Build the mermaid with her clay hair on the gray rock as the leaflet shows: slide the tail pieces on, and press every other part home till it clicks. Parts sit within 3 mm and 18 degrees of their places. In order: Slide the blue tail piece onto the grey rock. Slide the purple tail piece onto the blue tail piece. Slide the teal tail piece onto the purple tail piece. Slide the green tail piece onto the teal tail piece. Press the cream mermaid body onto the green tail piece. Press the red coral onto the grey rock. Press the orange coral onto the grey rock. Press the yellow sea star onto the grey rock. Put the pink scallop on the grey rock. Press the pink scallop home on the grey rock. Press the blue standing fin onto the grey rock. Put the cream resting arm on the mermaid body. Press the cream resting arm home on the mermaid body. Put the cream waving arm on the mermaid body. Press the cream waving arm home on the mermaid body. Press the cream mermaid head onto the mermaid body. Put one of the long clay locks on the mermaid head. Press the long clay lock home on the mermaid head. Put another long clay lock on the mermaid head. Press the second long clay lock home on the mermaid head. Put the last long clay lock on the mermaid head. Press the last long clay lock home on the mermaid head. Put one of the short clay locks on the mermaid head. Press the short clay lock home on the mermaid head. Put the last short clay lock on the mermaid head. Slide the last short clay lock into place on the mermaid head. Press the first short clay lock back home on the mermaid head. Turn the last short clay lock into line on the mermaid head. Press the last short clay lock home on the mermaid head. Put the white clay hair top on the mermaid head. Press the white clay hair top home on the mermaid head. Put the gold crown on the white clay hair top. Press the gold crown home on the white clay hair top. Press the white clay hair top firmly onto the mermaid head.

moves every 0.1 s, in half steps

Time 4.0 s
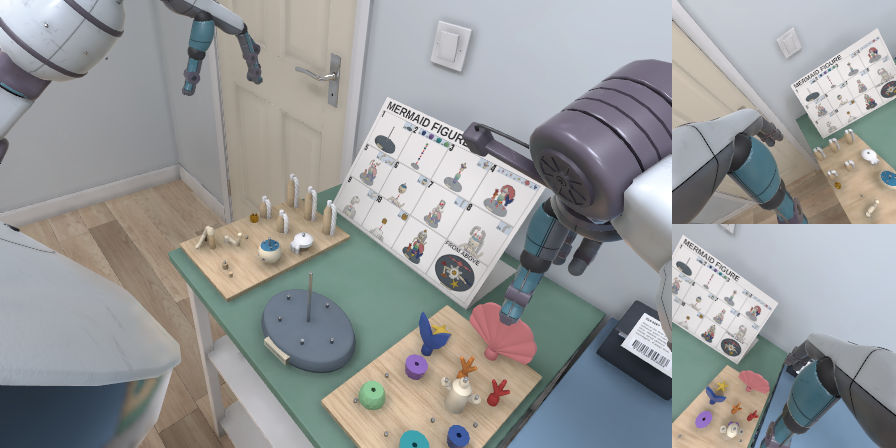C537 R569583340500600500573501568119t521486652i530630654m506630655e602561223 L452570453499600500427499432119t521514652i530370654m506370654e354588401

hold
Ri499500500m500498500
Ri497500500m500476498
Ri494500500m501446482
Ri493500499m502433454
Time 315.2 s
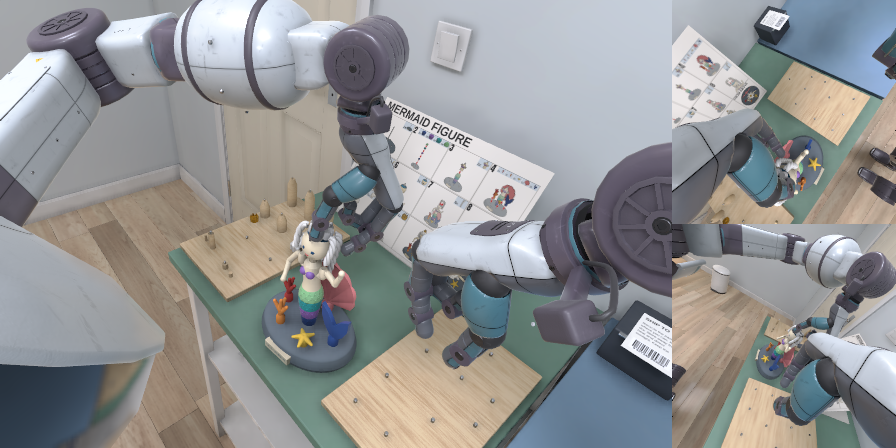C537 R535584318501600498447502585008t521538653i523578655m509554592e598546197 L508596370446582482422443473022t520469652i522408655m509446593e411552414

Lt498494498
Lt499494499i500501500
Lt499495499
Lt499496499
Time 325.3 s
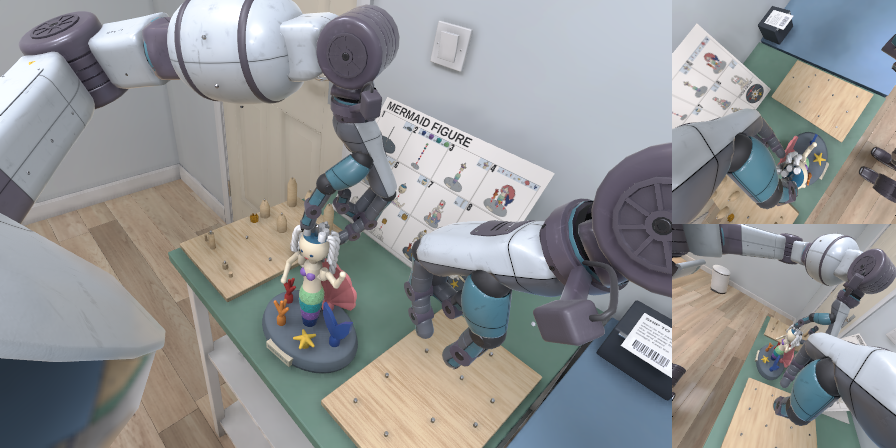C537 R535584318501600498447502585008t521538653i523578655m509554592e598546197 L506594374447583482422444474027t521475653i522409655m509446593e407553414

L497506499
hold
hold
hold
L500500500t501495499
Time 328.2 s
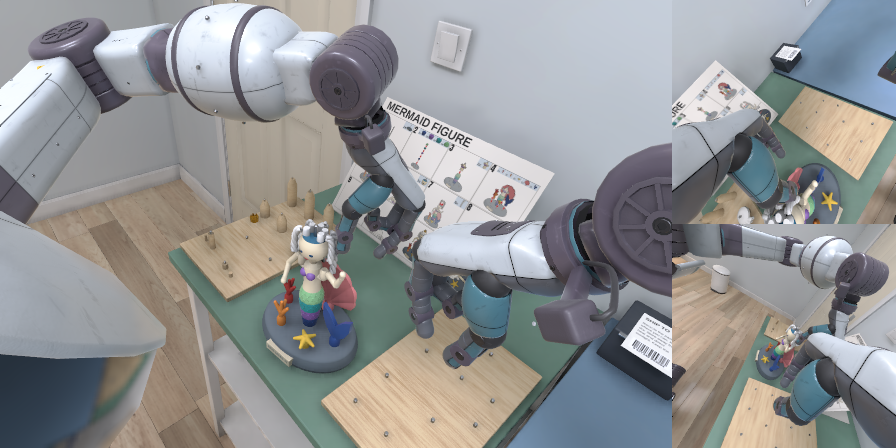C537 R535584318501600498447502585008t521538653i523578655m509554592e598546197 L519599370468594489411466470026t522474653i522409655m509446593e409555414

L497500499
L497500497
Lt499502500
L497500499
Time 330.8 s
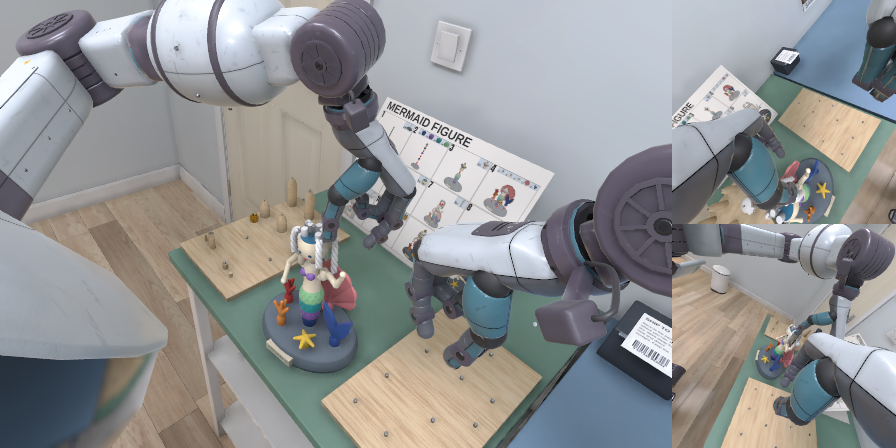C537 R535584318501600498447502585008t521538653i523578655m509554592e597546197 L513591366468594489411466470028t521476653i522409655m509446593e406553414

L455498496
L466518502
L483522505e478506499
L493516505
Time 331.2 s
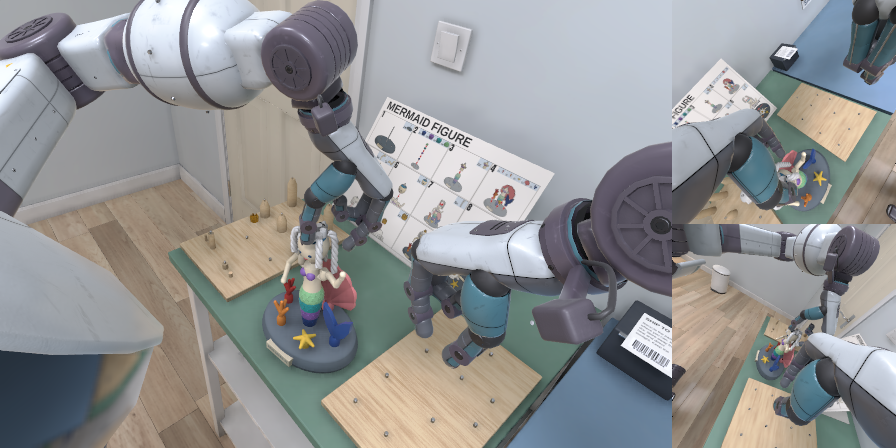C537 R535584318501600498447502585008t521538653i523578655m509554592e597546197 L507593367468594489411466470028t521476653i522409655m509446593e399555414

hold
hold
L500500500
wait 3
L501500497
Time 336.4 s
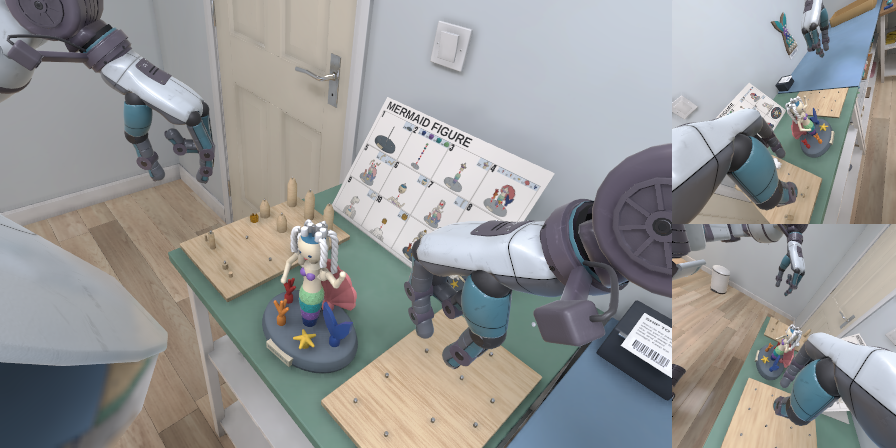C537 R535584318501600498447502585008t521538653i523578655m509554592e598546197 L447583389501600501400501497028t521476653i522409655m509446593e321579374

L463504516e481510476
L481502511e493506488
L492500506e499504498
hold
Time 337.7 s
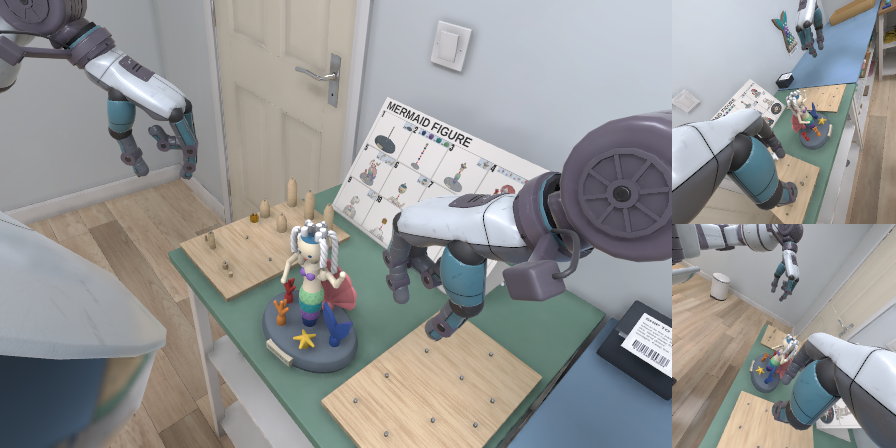C537 R529582328497600504444495583017t521532653i523585655m509554592e599546206 L441584392500600500400500496028t521476653i522409655m509446593e318581371

R464510559525484518500e512538534
R467516555526482519500e513550531
R471518554524482520500e514560533
R473518553524484520500
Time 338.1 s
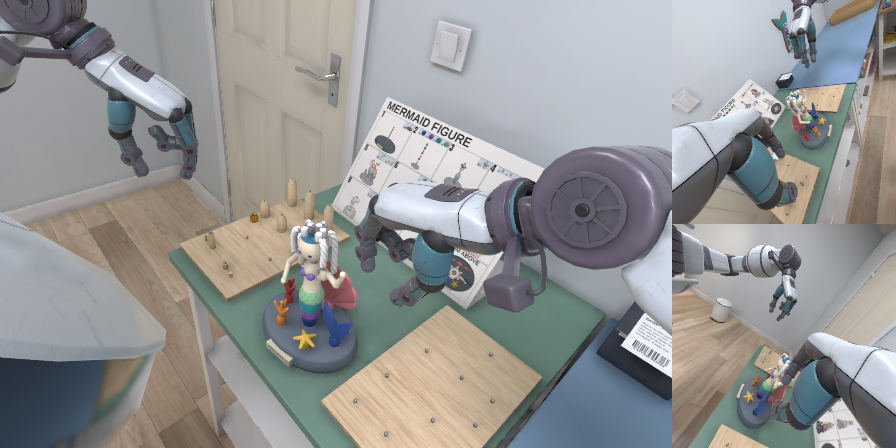C537 R521584340483597519436474573018t521532653i522585655m509554592e601554213 L441584391500600500400500496028t521476653i522409655m509446593e318581371

R470520552523484523500
R469522555523484523500
R466522558520484522500e505584557
R465522561519484520500e500580561
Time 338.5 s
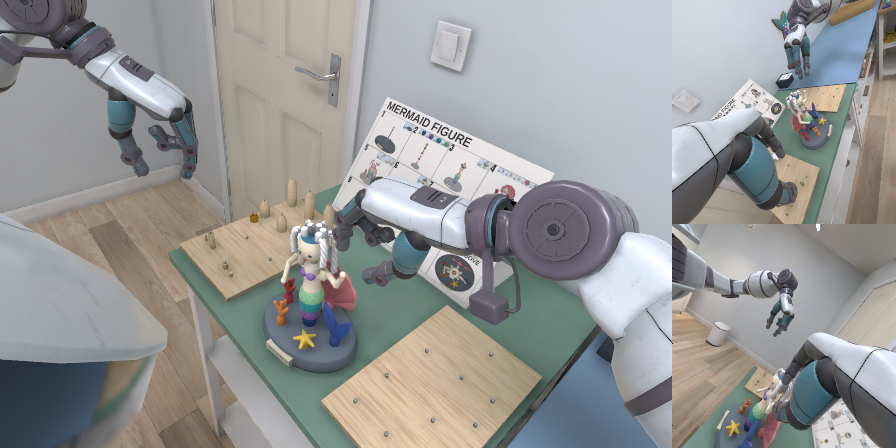C537 R514588352466589530434455560018t521532653i522585655m509554592e603570224 L441584391500600500400500496028t521476653i522409655m509446593e318581371

R467518555513488516500e497566558
R471516545509492511500e495550550
R480510530505496507500e496528532
R490506517e498512516
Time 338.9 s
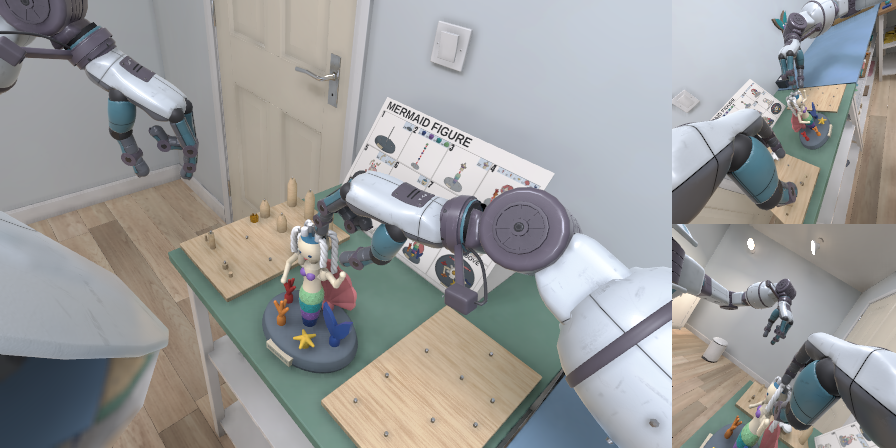C537 R508591362456583534435445552018t521532653i522585655m509554592e603581234 L441584392500600500400500496028t521476653i522409655m509446593e318581371

R494500507503500501500e499502507
hold
R501500502
hold
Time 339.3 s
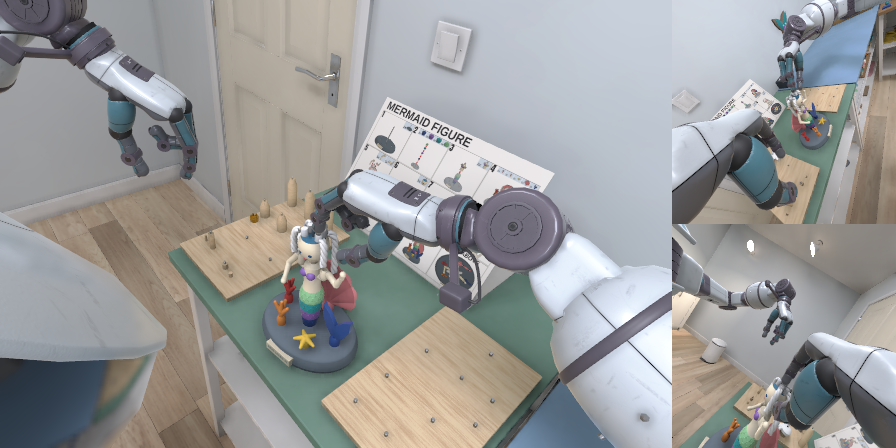C537 R507591363456583535435444551018t521532653i522585655m509554592e602581235 L441584391500600500400500496028t521476653i522409655m509446593e318581371

hold
hold
R500502500
R500506500
R502508499
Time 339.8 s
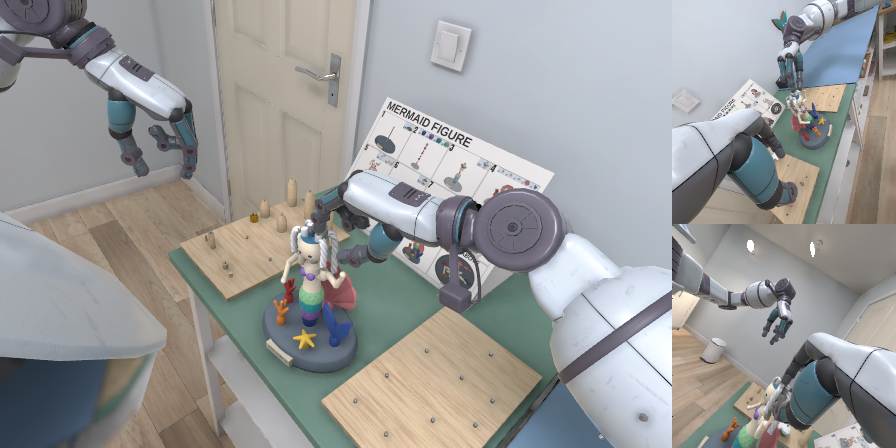C537 R507592363456583535435444551018t521532653i522585655m509554592e602581235 L441584391500600500400500496028t521476653i522409655m509446593e318581371

R502508499
R500508500
R501510502
R501512502i500499500
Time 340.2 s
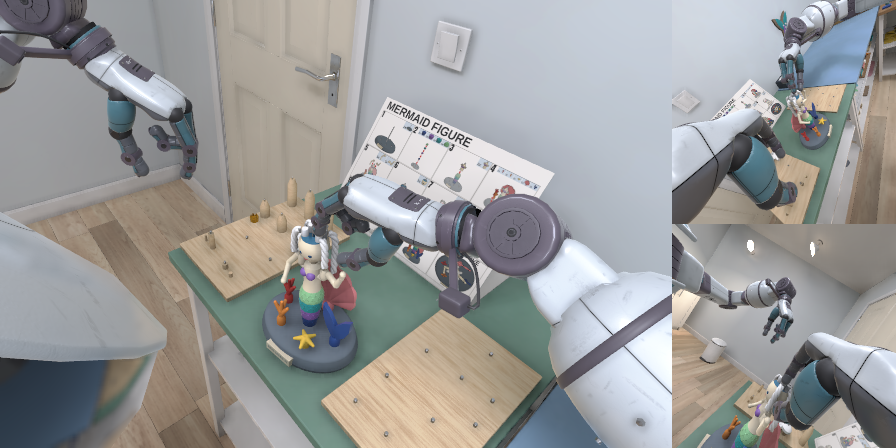C537 R508593363456583535435444551018t521532653i522586655m509554592e602583235 L441584391500600500400500496028t521476653i522409655m509446593e318581371

R502514504
R502516504
R500520504
R499522503i500497499
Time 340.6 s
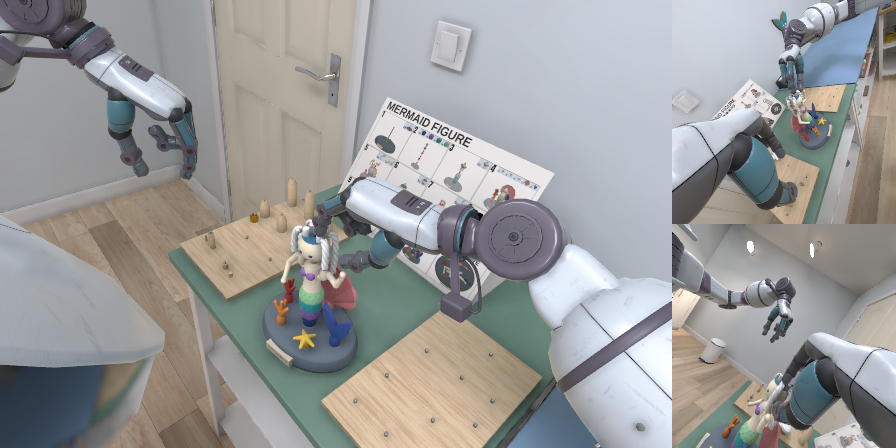C537 R508594363455582536435443551019t521531653i522588655m509554592e602584235 L441584391500600500400500496028t521476653i522409655m509446593e318581371

R497524503i501495499
R498526505
R498528505i501492500
R500502504500500500500
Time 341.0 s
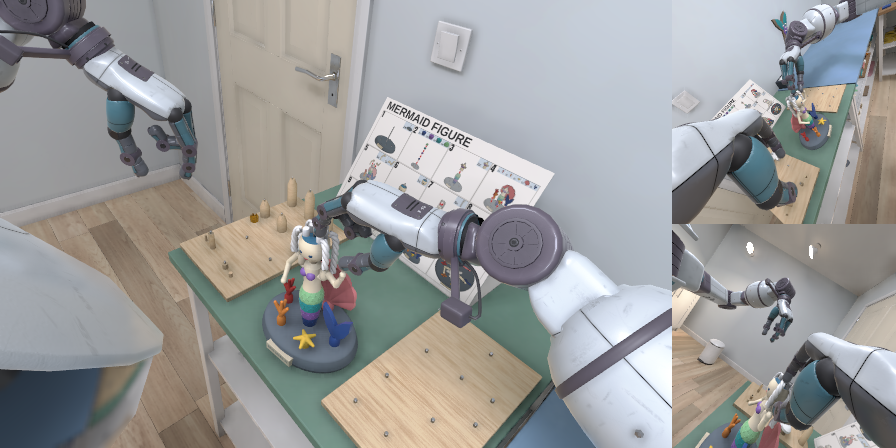C537 R508594363455581536436442550020t521531653i522590655m509554592e602586234 L441584391500600500400500496028t521476653i522409655m509446593e318581371

R498500505497500497500i501490500
Ri501491499
R496506502497500497500i501493499
hold
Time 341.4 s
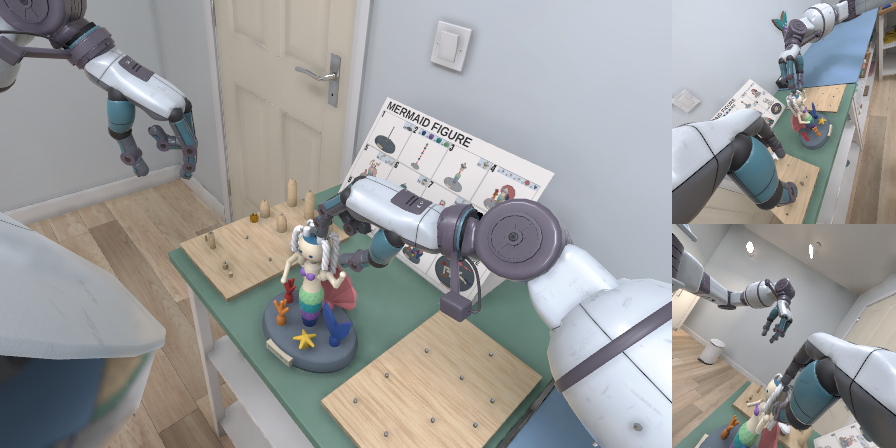C537 R508593364455582536436443550017t521531653i523584655m509554592e602585235 L441584391500600500400500496028t521476653i522409655m509446593e318581371

R501510502
hold
hold
R496498502497500497500i500497499 L509496507t501501500i500499500
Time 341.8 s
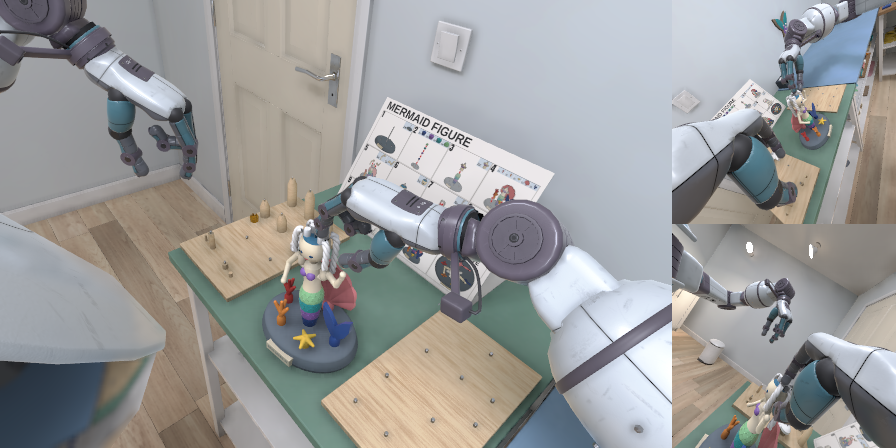C537 R508593363455582536436442551017t521531653i523583655m509554592e602585235 L441584391500600500400500496028t521476653i522409655m509446593e318581371

R498488501t500504500i500499500 L521494513t500504500i499495500
R499484503i500501500 L537502525t500505500i499494500
R503486497t500504500 L550514535
R510488478496502495500t500504500e505468476 L564530542502504499500i500498500
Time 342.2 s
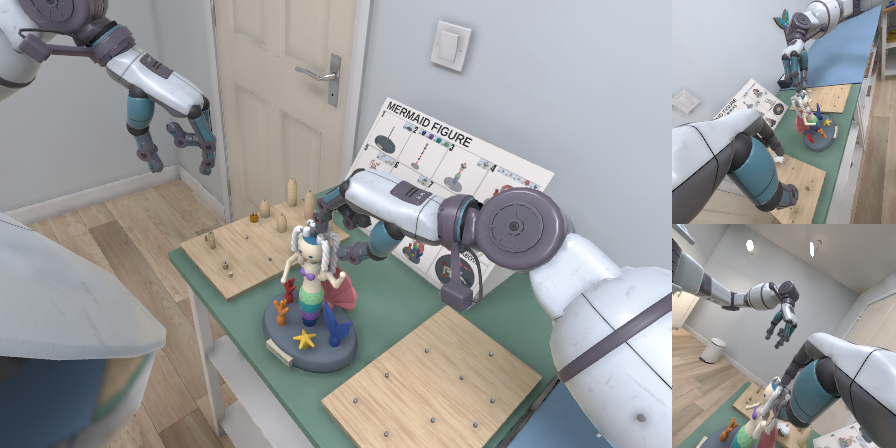C537 R508591363456583535435444551013t521535653i523583655m509554592e602583236 L448584396500600500400500496035t521480653i521404655m509446593e323578377

R520488456492506491500t500503499i500496499 L572546545504512498500
R528488438487510486500t501514496i502483496m500500497 L572560545506526498500
R535494428483514481500t500501500i500499500m500500501e504432424 L569572544510540498500
R538500431482516479500i500500501e499426426 L564580542514554496500
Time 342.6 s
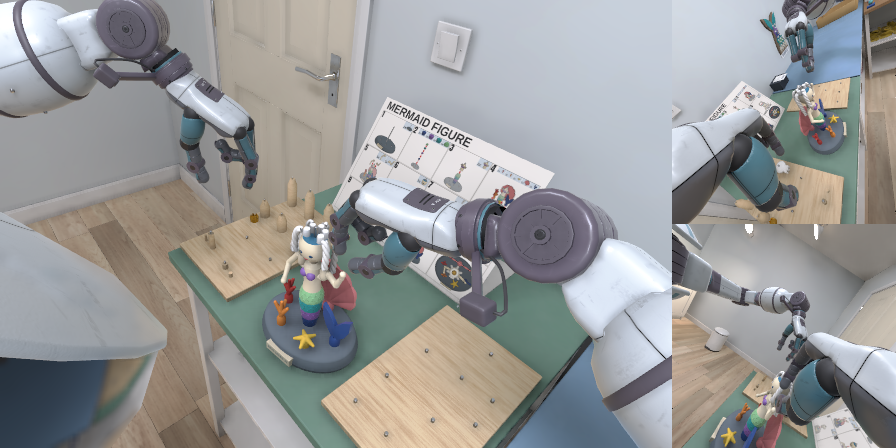C537 R514589352466589530434455560000t522544651i524573652m509554591e603571223 L463596405500600503401500514036t521480653i521403655m509446593e333575386

R538506438480516478500t500505499i500496499m499500500e495430437 L560582539515560494500
R538510442478516479500t500497501i500503501m499500500e493440444 L558584538516564491500
R536510443476516480500t500501500i500499500e492448451 L558586538513564490500
R536512443476516480500t501509498i501491498m500500498e490450456 L558586538511558491500
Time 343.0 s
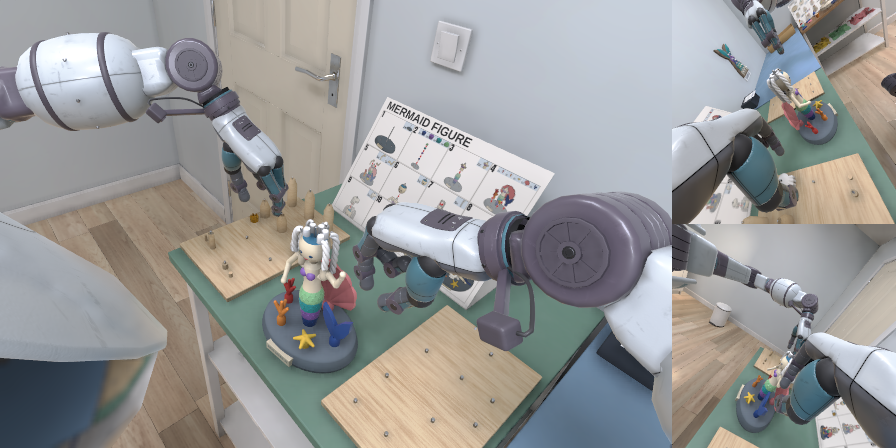C537 R522591338483597519437474573004t521541652i524577654m508554592e602559211 L475614414509599511417501556036t521480653i521403655m509446593e345575396

R537514440477516482500t500497501i500502501m500500501 L560584537509550490500
R539514440477516482500i499504501 L559578536508536492500
R539516440478514483500 L558574534505522496500e565508535
R534514448482512488500 L551558528e553502527
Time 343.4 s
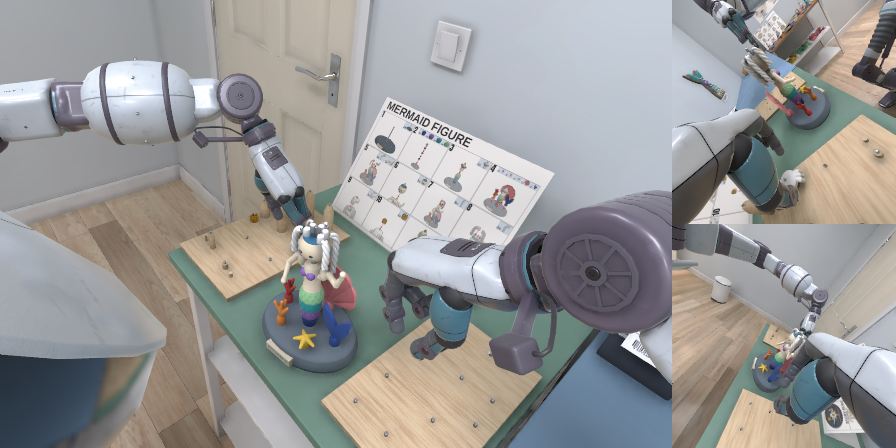C537 R531595325496600505444494582006t521539653i523577655m508554593e600552201 L488631421517598511436503577036t521480653i521403655m509446593e359576404

R527510458488508492500 L539544520502502499500
R518508471491504495500e495494478 L525528513
R510502483494502496500 L516514506
R503502492 L506506504
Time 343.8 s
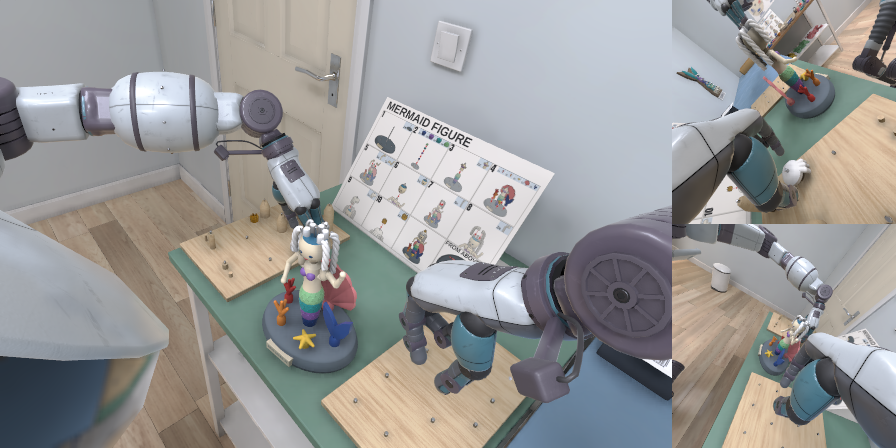C537 R536596318500600498447502585007t521538653i523578655m508554593e599551196 L494637424518598511437502577036t521480653i521403655m509446593e366577407

hold
hold
L502500499
hold
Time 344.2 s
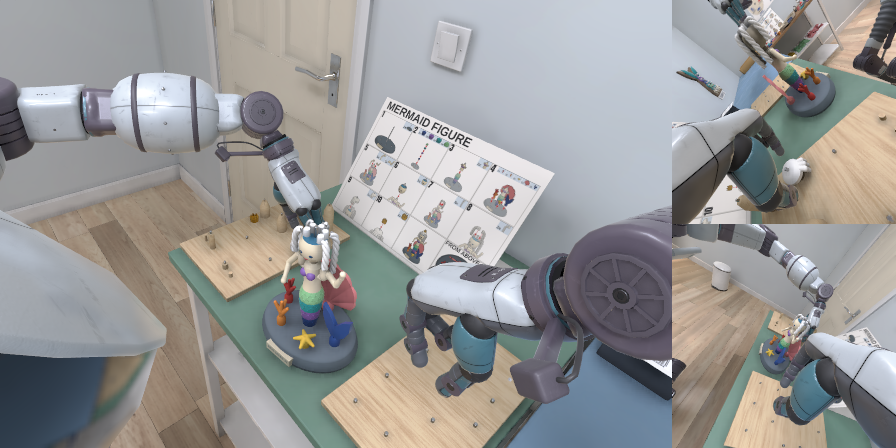C537 R536597318501600498447502585007t521538653i523578655m508554593e599551196 L495638424518598512437502577036t521480653i521403655m509446593e366577407

hold
hold
L497506499
L496514500
L497518499
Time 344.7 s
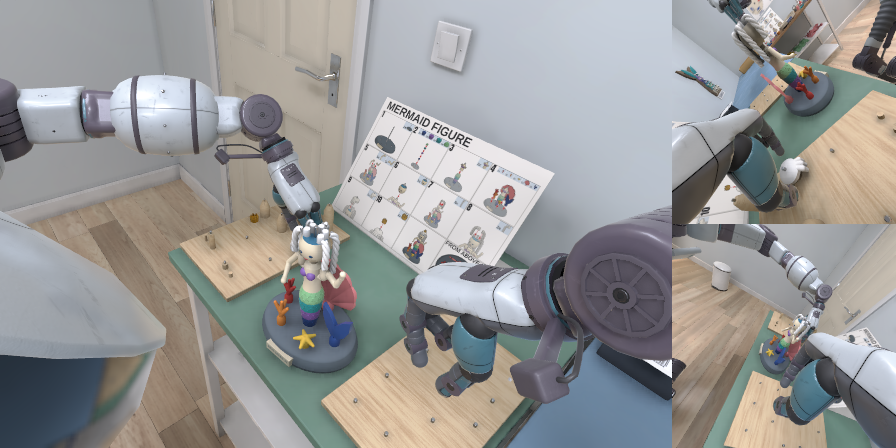C537 R536597318501600498447502585007t521538653i523578655m508554593e599551196 L494640424518598512436502577036t521480653i521403655m509446593e366577407

L500516500
hold
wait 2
Lt500498500i500502500
Lt500494500i500505500
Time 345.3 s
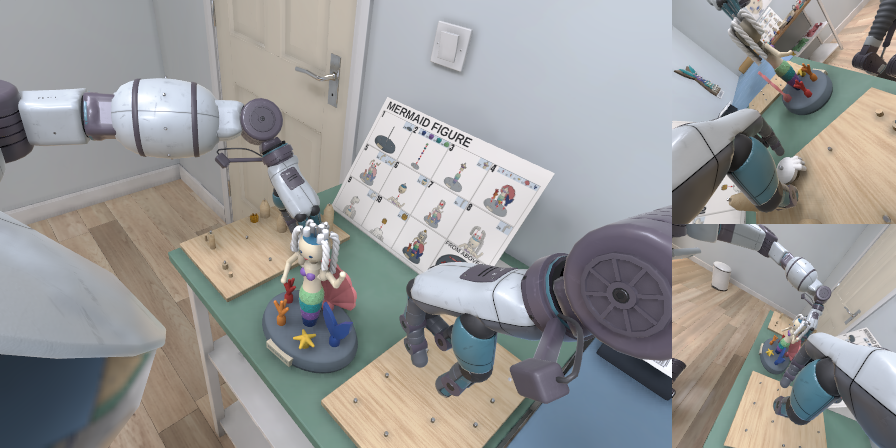C537 R536597318501600498447502585007t521538653i523578655m508554593e599551196 L494641424518598512437502577035t521480653i521404655m509446593e366578407

Lt500495500
Lt500496500i500505500
Lt500496500i500505500
Li501505500
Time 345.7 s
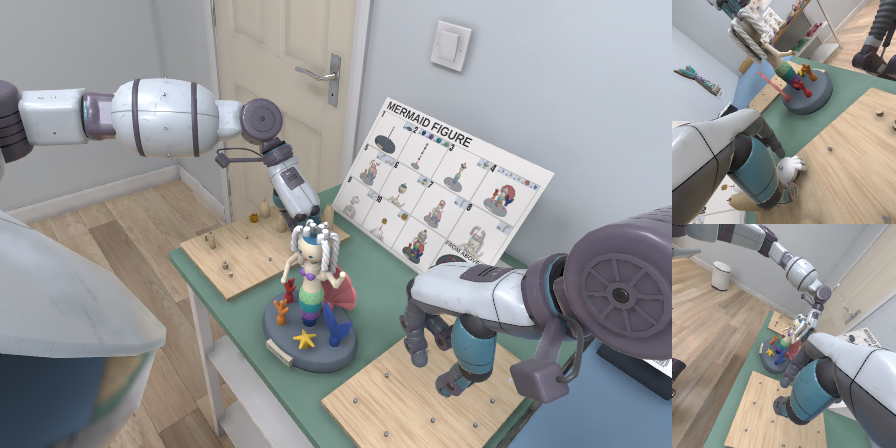C537 R536597318501600498447502585007t521538653i523578655m508554593e599551196 L494641424518598512437502577027t521475653i522410655m509446593e366578407

Lt500497500i501506500
Lt500496500i501506500
Lt500501500i500502500
Lt500497499i500503499m500500499
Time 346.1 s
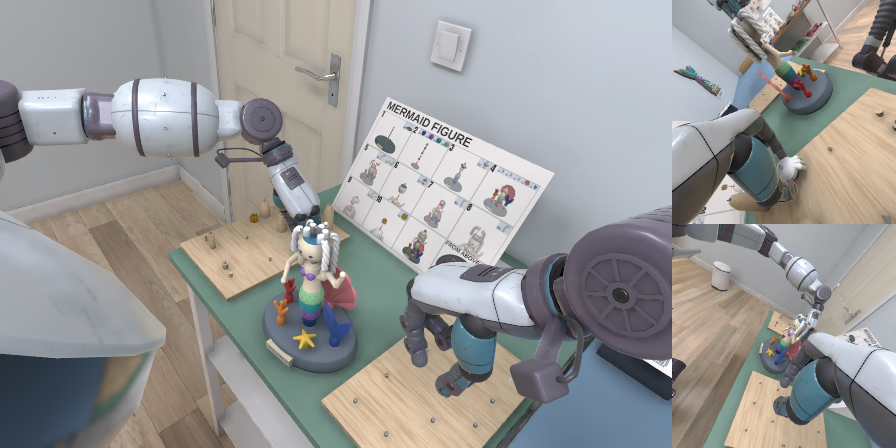C537 R536597318501600498447502585007t521538653i523578655m508554593e599551196 L494641424518598512437502577023t521473653i523414655m509446593e366578407

Lt501493498i501507498m500500496
Lt501489498i501510498
L500498500m500500496
L499488498t501490499m500500496
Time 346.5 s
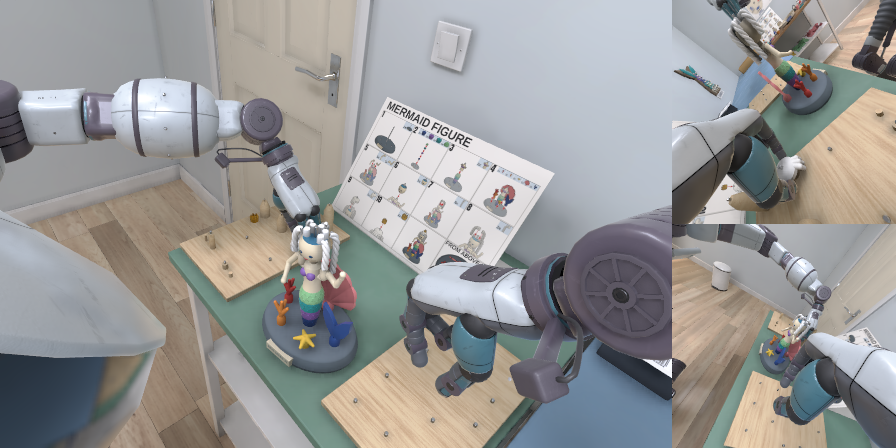C537 R536597318501600498447502585007t521538653i523578655m508554593e599551196 L494641424518598512437502577021t521472653i523415655m509446589e366578407

L499472494i501510498m500500496
L498456481m500500496
L498444466500498500500m500500496
L498430451500494500500
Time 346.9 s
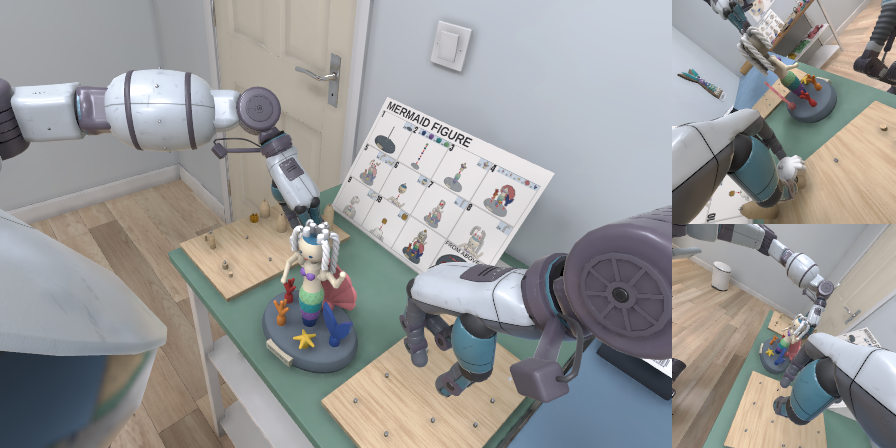C537 R536597318501600498447502585007t521538653i523578655m508554593e599551196 L494633421518598512436502577021t522472653i522415655m509446584e364576406

L497418442500492500500m500500496
L497410438501492502500
L498408435501490502500e487474495
L501406436500490500500t500490498m500499498
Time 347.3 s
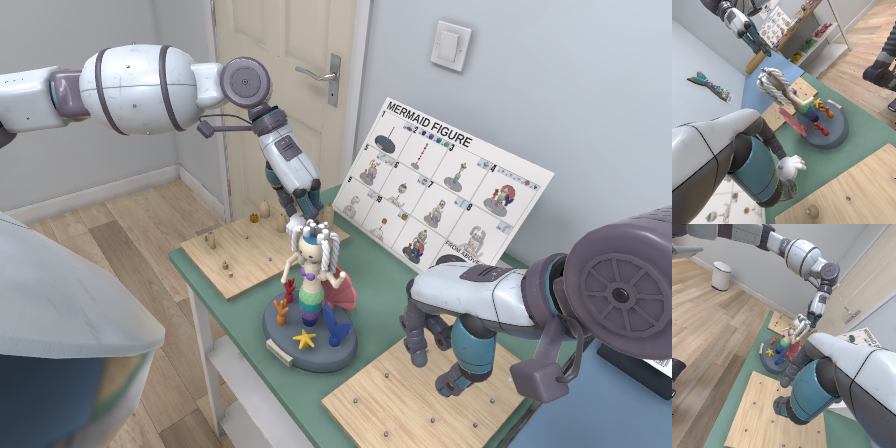C537 R536597318501600498447502585007t521538653i523578655m508554593e599551196 L493615408516598514431501573021t522472653i522415655m509446580e360572405

L501406436500488500500
L503408436498488501500
L504412433498490501500
L509416429498490501500
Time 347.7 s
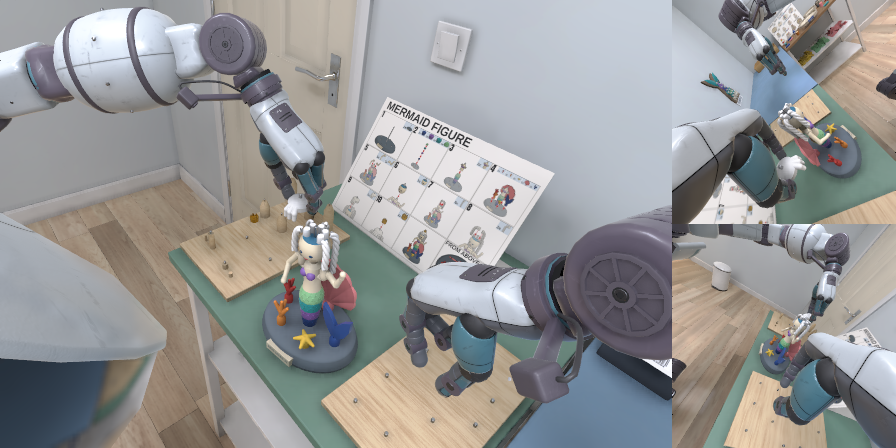C537 R536597318501600498447502585007t521538653i523578655m508554593e599552196 L494595395515598516425501566022t521472653i522415655m509445579e361568404

L512422423500490500500e518466505
L519440418500492500500
L523460416500494500500
L526492428498494501500
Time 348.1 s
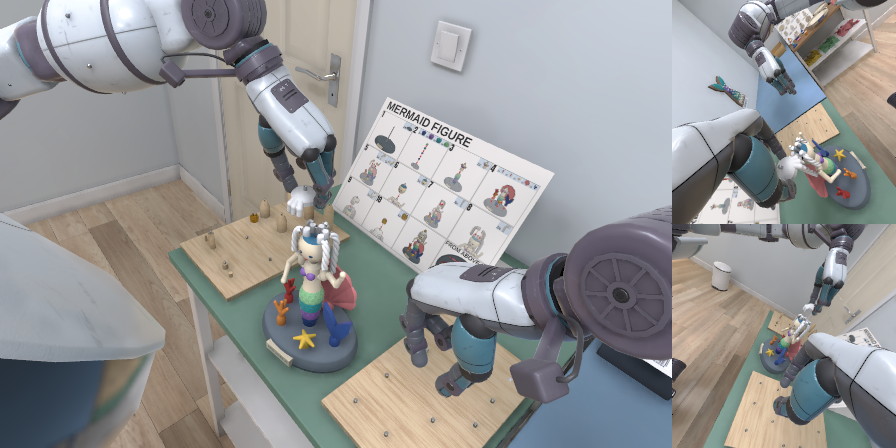C537 R536597318501600498447502585007t521538653i523578655m508554593e599551196 L497582378513598517421500562022t521472653i522415655m509445579e366561406

L525512446
L517520469
L511514484499500498500
L504508494
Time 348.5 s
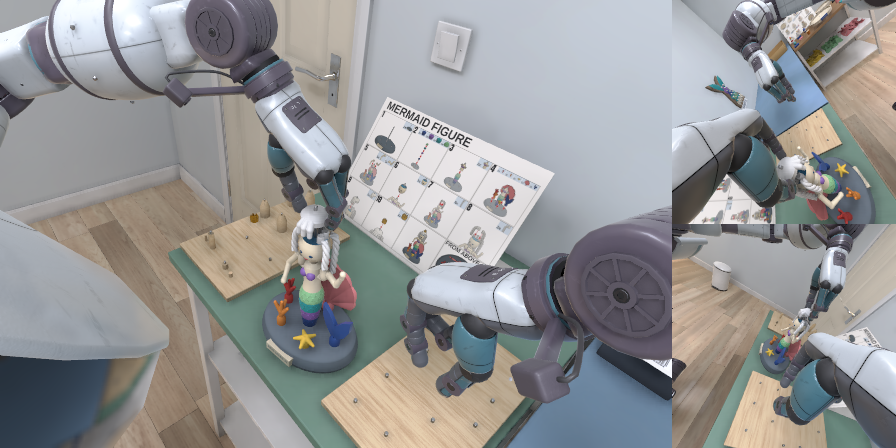C537 R536597318501600498447502585007t521538653i523578655m508554593e599551196 L501585370513598517420500560022t521472653i522415655m509445579e371560408

L501504497
hold
hold
hold
L500502500498500501500
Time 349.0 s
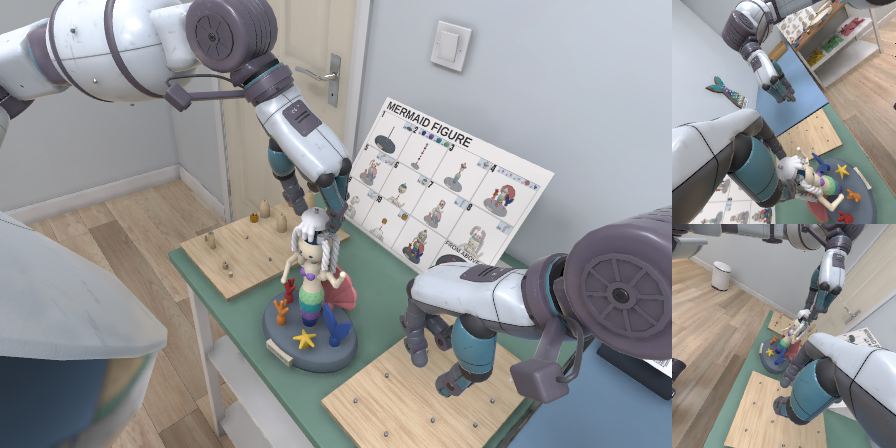C537 R536597318501600498447502585007t521538653i523578655m508554593e599551196 L501585370513598517420500560022t521472653i522415655m509445579e371561408

L503504501495498504500
L503508503
L503508503e502494499
L501508502
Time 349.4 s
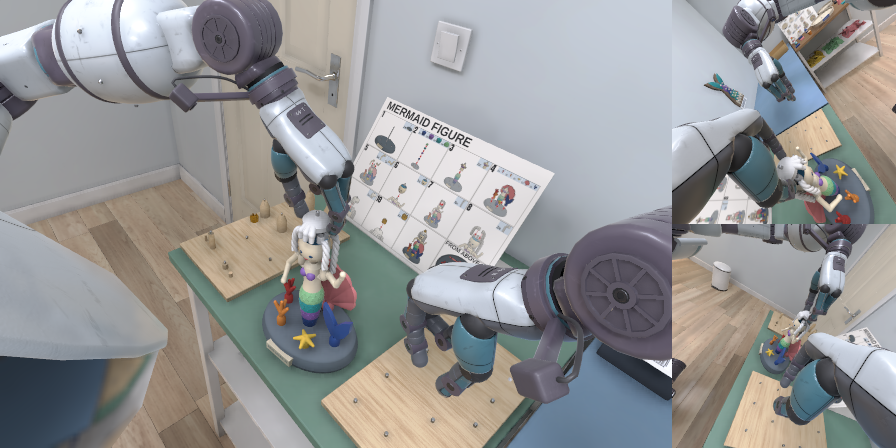C537 R536597318501600498447502585007t521538653i523578655m508554593e599551196 L502587370511598515420500559022t521472653i522415655m509445579e372560408

L500506500
L499508498
L500508500
L500508500
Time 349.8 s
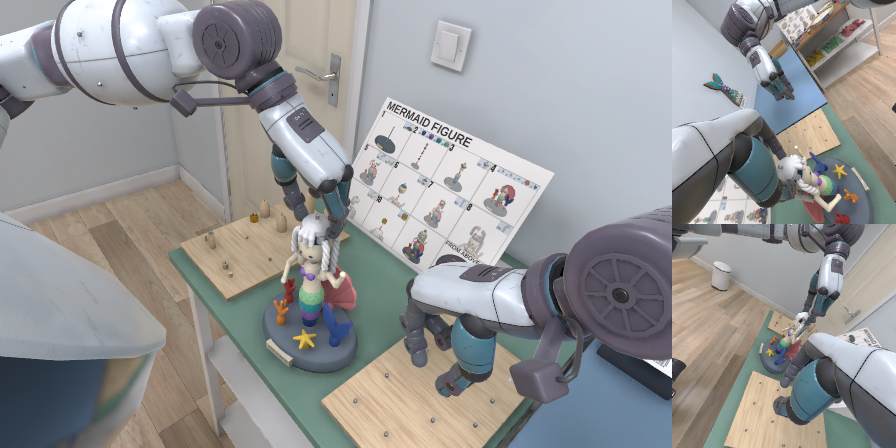C537 R536597318501600498447502585007t521538653i523578655m508554593e599551196 L502588370511598515420500559022t521472653i522415655m509445579e371561408

L500508500
hold
L500502500
hold
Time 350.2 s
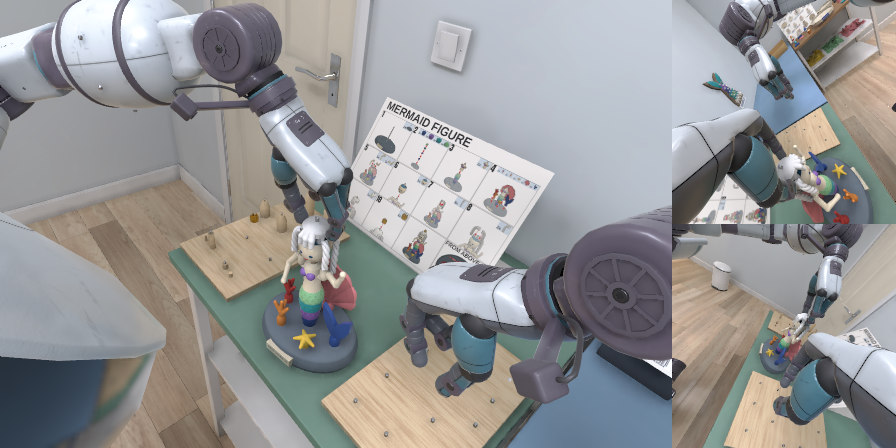C537 R536597318501600498447502585007t521538653i523578655m508554593e599551196 L502589370511598515420500559022t521472653i522415655m509445579e371561408

hold
L500500500498500501500t500493499i501508499
Lt500498500i500503500
L500500500t500501500i500499500
L500498500
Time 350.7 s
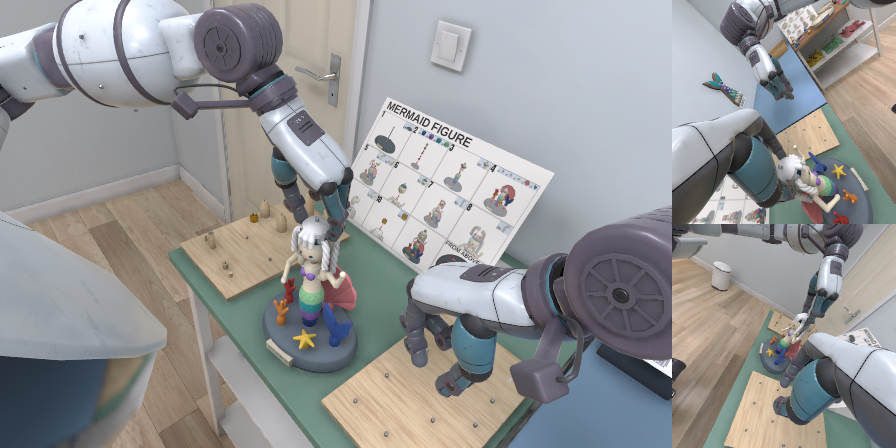C537 R536597318501600498447502585007t521538653i523578655m508554593e599551196 L502589370511598514420500559023t521473653i522414655m509445579e371561408

Lt500501500
L501496502i500499500
L499490503t500503500i499497500
L496484502499502498500t501507500i499492500m500501504
